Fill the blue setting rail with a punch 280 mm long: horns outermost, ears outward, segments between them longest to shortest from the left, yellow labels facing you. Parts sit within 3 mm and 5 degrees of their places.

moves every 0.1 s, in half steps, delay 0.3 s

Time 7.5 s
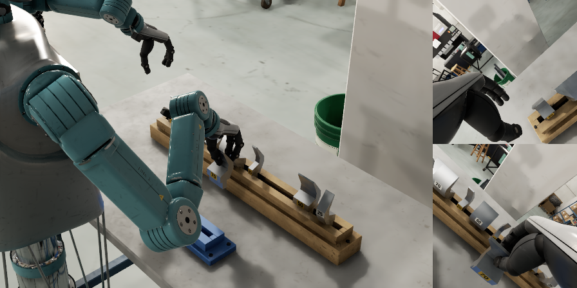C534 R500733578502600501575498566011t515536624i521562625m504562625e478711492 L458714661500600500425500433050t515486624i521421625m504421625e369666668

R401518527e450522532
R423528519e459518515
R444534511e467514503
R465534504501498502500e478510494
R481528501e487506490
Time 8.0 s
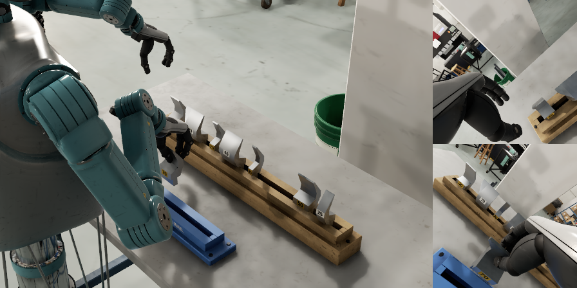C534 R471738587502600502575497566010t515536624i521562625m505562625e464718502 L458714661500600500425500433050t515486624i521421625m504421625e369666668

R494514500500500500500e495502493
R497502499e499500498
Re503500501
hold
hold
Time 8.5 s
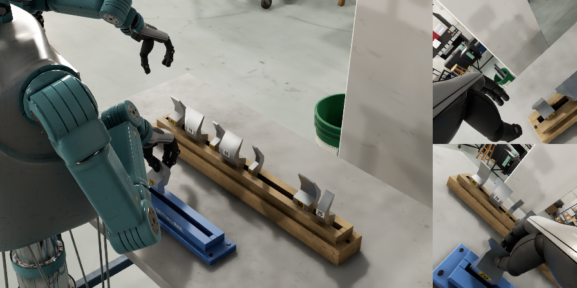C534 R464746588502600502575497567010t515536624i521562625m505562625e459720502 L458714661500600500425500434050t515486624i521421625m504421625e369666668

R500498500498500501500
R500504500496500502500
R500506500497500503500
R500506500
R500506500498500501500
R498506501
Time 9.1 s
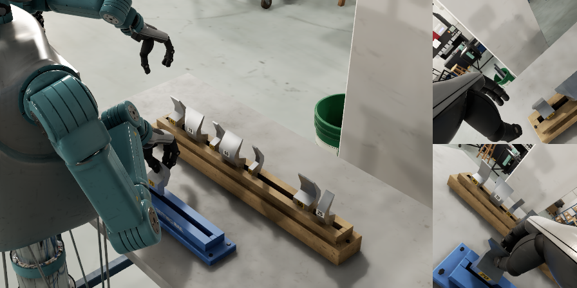C534 R464747588502600501575498567010t515536624i521562625m505562625e459721502 L458714661500600500425500433050t515486624i521421625m504421625e369666668

R498506501
R498506501
R498506501
R498504501
R497504503
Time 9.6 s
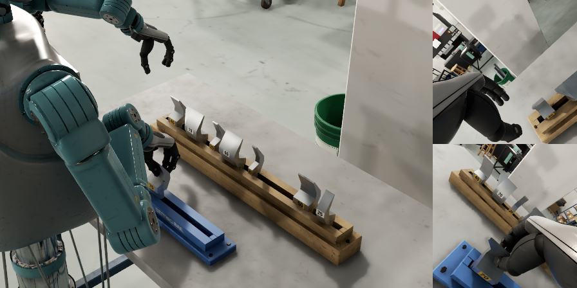C534 R464750588501600500575500567010t515536624i521562625m505562625e458721502 L458714661500600500425500433050t515486624i521421625m504421625e369666668

R497506503
R498506501
R498506501t501517494m500493497
R500506500
R498504501
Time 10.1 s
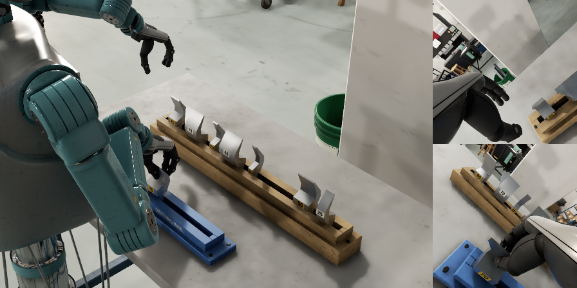C534 R463752588501600500575500567010t515536624i521562625m505562625e457721501 L458714661500600500425500433050t515486624i521421625m504421625e369666668

R500500500
hold
hold
R500502500t501509497i500494498m500496498
Rt499500500i500500501m500499500
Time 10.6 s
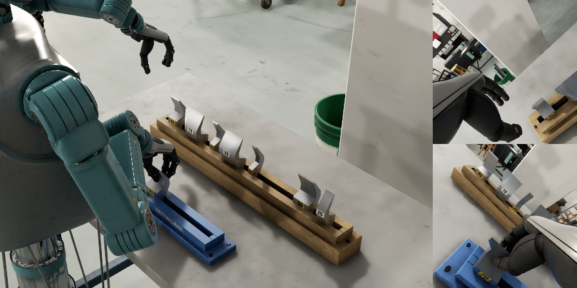C534 R463754588501600500575500567010t515536624i521562625m504562625e457721501 L458714661500600500425500434050t515486624i521421625m504421625e369666668

R500500500t500499500i500501500m500501500
Rt500499500i500502500m500502500
Rt500499500i500502500m500503500
Rt500498500i500503500m500503500
Rt500489500i500508500m500508500
R500498500t500483500i500513500m500512500
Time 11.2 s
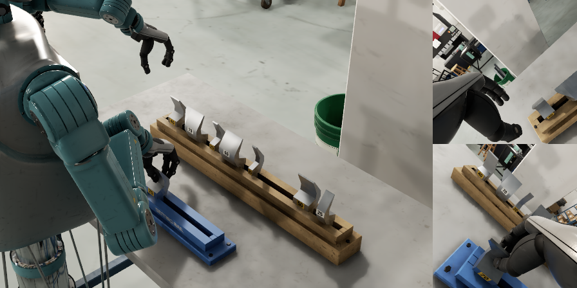C534 R463754588501600500575500567014t515534624i521563625m504563625e457721501 L458714661500600500425500433050t515486624i521421625m504421625e369666668

R497484497t500484500i500513500m500512500
R493468494i500508500
R490450491
R489436489
R498414496e516492532
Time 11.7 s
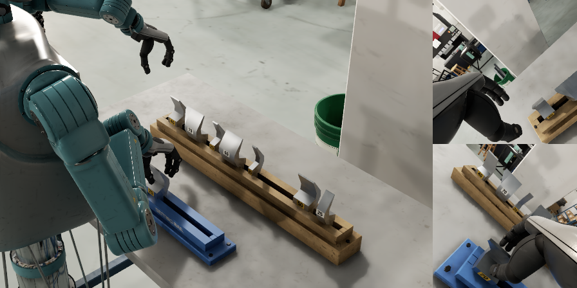C534 R463753588501600499575500567042t515518624i521576626m504576625e457721501 L458714661500600500425500433050t515486624i521421625m504421625e369666668

R518400507
R557412526
R590436544
R612464555e564458543
R617482557e590442527
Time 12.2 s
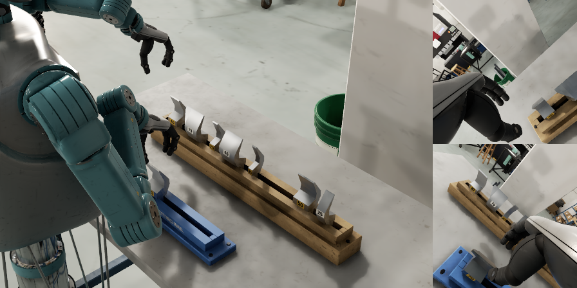C534 R463734587501600500575500567050t515514624i521579625m504579625e460719508 L458714661500600500425500433050t515486624i521421625m504421625e369666668

R616496555502500499500e601430514
R610504551503500501500e579438512
R597512544e543458514
R576518535
R555522527
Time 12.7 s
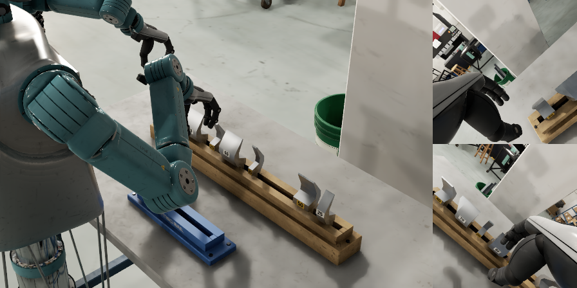C534 R491724601500600499574500567050t515514624i521579625m504579625e479706518 L458714661500600500425500433050t515486624i521421625m504421625e369666668

R538524519
R521516509
hold
R502502499
R500502500
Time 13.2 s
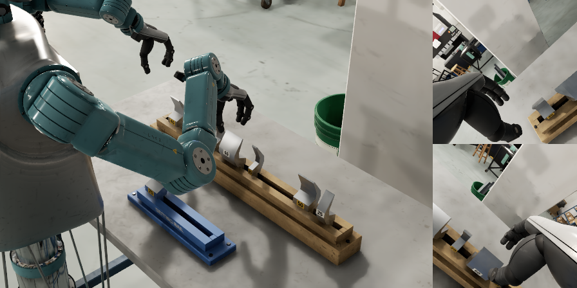C534 R509729609499600500574501567050t515514624i521579625m504579625e485699522 L458714661500600500425500433050t515486624i521421625m504421625e369666668

R500504500t500504500i500497500m500497500
R498520501t500506500i500495500m500495500
R497538499i500495500m500495500
R494548496t500504500i500495500m500495500
R493550494t500503500i500495500m500495500
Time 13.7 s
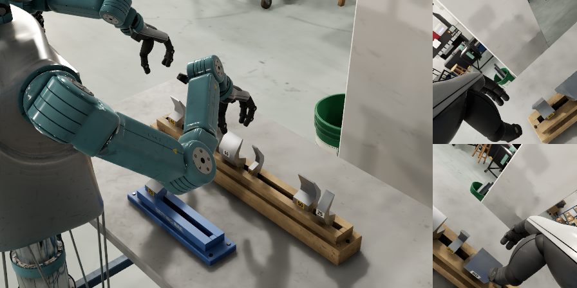C534 R510730610500600500574500567048t515515624i521579625m504579625e485699522 L458714661500600500425500434050t515486624i521421625m504421625e369666668

R492550492t500503500i500495500m500495500
R489548489t500503500i500495500m500495500
R490538491t500504500i500495500m500495500
R493530494t500504500i500495500m500495500
R497516499t500504500i500494500m500495500
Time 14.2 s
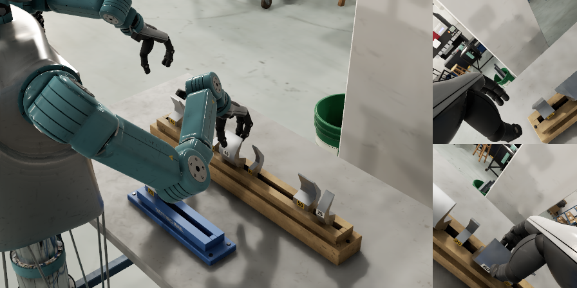C534 R509741609500600500574500567033t515522624i521570626m504570625e482704520 L458714661500600500425500433050t515486624i521421625m504421625e369666668

R499506498t500504500i500494500m500495500
Rt500504500i500494500m500495500
Rt500504500i500494500m500495500
R500500500t500504500i500500499m500500499
Rt500504500
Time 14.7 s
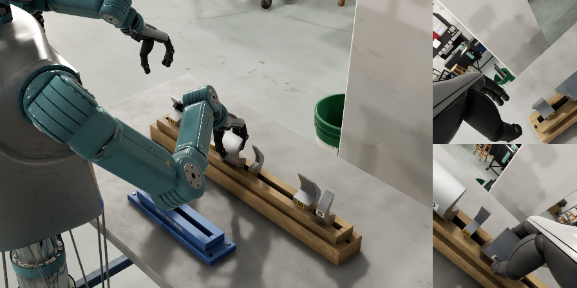C534 R507748607500600500574500567020t515527624i521562626m504563626e480706518 L458714661500600500425500433050t515486624i521421625m504421625e369666668

Rt500504499i499494498m500497499
Rt501511496i499488497m500493498
R500500500t502518493i499483495m500491497
Rt502520493m500492497
hold
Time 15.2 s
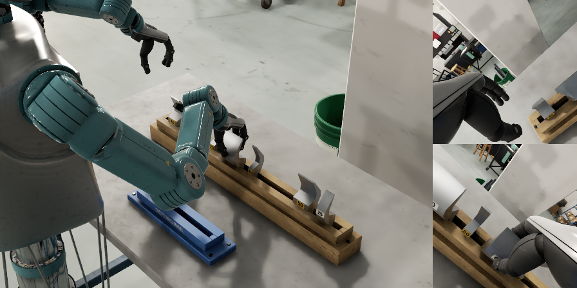C534 R507748607500600500574500567014t515532624i521561625m504561625e480706518 L458714661500600500425500433050t515486624i521421625m504421625e369666668

hold
hold
hold
R499486498
R499472498
R500454500
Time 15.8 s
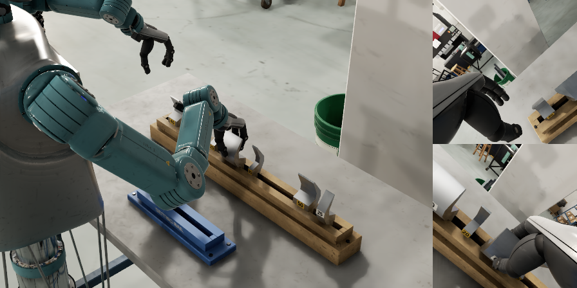C534 R507748607500600500575500567011t515532624i522558626m504558625e480706518 L458714661500600500425500434050t515486624i521421625m504421625e369666668

R497444499501496497500e519484499
R491440489501476497500i498484494m500492497
R479440476500450500500t501511496i498483493m501491496
R469446463499430503500t501507498i498481493m501490496
R460456456499420503500t500502499
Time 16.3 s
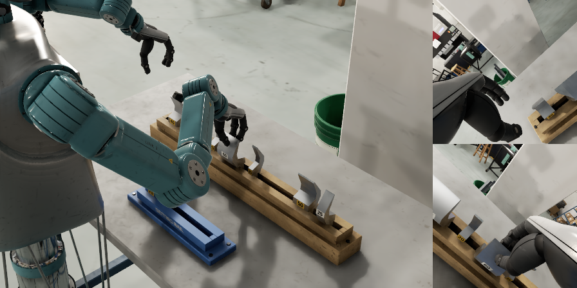C534 R507739607501600500573499569001t516542621i522558626m504558625e482704518 L458714661500600500425500434050t515486624i521421625m504421625e369666668

R470474460500418500500t501504498i500486494m500495498
R484484477501432502500t499487505i501500500m499504502
R494494490501464502500t499491505i501497500m499499502
Rt499493504
Rt500501501
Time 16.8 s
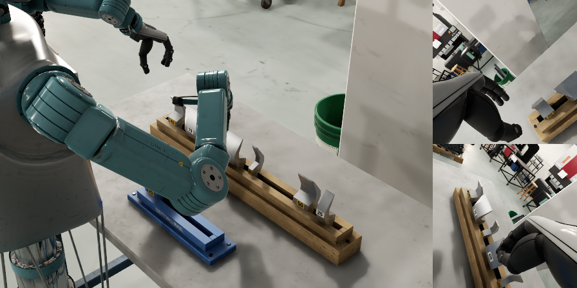C534 R501728598501600501517499599000t516547619i521553625m505551623e491698506 L458714661501600500425500434050t515486624i521421625m504421625e369666668

R500500500t500504500
hold
R504498505500510500500t500497500i500506500m500507500
R515490520500540500500t500490500i500513501m500513500
R526488537498572501500t500485500i499516500m501515500
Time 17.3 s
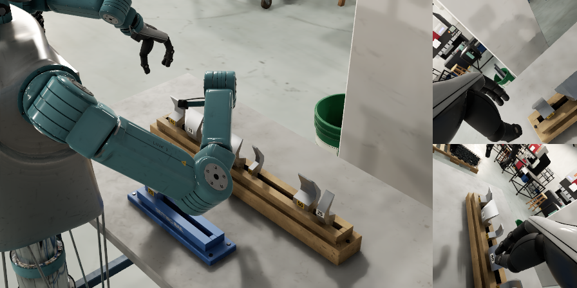C534 R500728598500600501508499600000t515540624i522551625m504550625e493697504 L458714661500600500425500433050t515486624i521421625m504421625e369666668

R535494546498592501500t500483500i499518500m501516500
R535504546500592500500t500483500i500517499m500518500
R529516538501564497500
R522522526499534498500i500506500
R512516512
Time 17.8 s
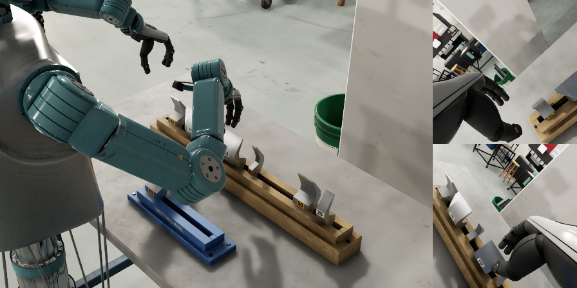C534 R506727605499600500557501582031t515524624i521571625m504569625e490698513 L458714661500600500425500433050t515486624i521421625m504421625e369666668

hold
hold
hold
hold
hold
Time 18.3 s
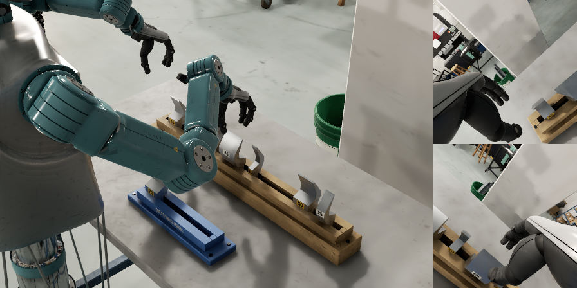C534 R510730610500600500574500567049t515515624i521580625m504580625e485699523 L458714661500600500425500434050t515486624i521421625m504421625e369666668

hold
R502502499
hold
R500500500500502500500
hold
Rt500502500i500499500
R499514498t500506500i500495500m500496500
R498532496
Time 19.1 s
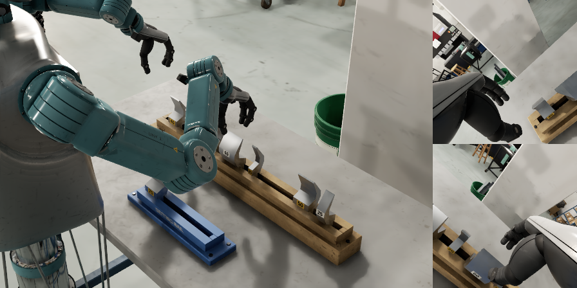C534 R510730610500600500575500567049t515515624i521580625m504580625e485699522 L458714661500600500425500433050t515486624i521421625m504421625e369666668

R496546495i500495500m500496500
R493548494502500499500t500504500i500495500m500496500
R492548492i500495500m500496500
R492546490t500503500i500495500m500496500
R490540491t500504500i500495500m500496500
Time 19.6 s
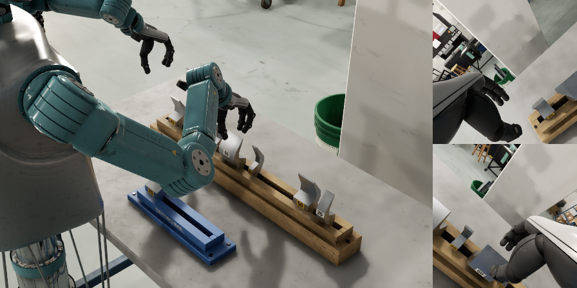C534 R509736609500600500575500566040t515520624i521575625m504576625e484701521 L458714661500600500425500433050t515486624i521421625m504421625e369666668

R493532494i500495500m500496500
R495520498t500504500i500495500m500496500
R497508499t500504500i500495500m500496500
Rt500504500i500495500m500496500
Rt500504500i500495500m500496500
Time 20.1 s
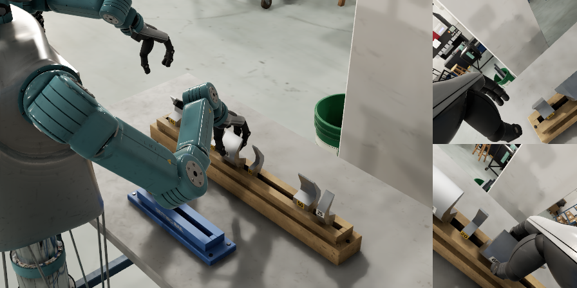C534 R507747607500600500575500566028t515525624i521567625m504569625e481705518 L458714661500600500425500434050t515486624i521421625m504421625e369666668

Rt500504500i500497500m500496500
Rt500504500i500500499m500496501
Rt500504500m500496500
Rt500499500m500495500
Rt500505498i500495499m500498499
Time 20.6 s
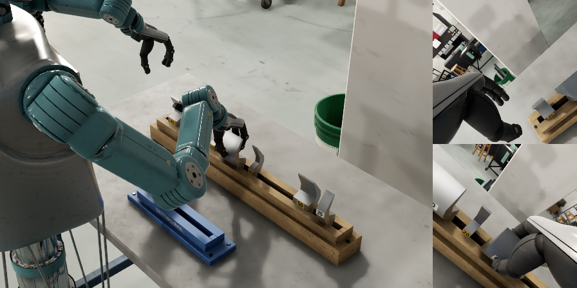C534 R507748607500600500575500566016t515531624i521561626m504563625e480706518 L458714661500600500425500433050t515486624i521421625m504421625e369666668

Rt501513496i500490498m500496498
Rt502521493i499486496m500494497
Rt502521493m501493497
Ri499486495
Rm501493497
hold
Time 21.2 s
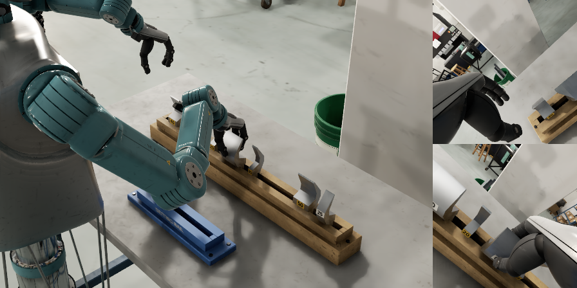C534 R507748607500600500575500566011t515534624i521560625m504561625e480706518 L458714661500600500425500433050t515486624i521421625m504421625e369666668

hold
R500488500
R500472500
R500454500
R499444498502496499500e521484498
R491438489502474499500
R483444475500450500500t502513495i499485494m500492497
R472450464498432501500t501508497i499483494m500491497
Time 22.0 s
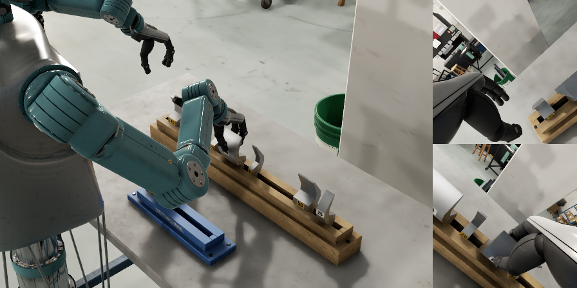C534 R507742607500600500575500567006t515538623i521559625m505560625e481705518 L458714661500600500425500434050t515486624i521421625m504421625e369666668

R462456457498422501500t500502499i499479493m500489495
R471472462500416500500t501504498
R485484476501432502500t499486505i500501500m499503502
R495494489499464503500t499490506i500497501m499500503
Rt499492505
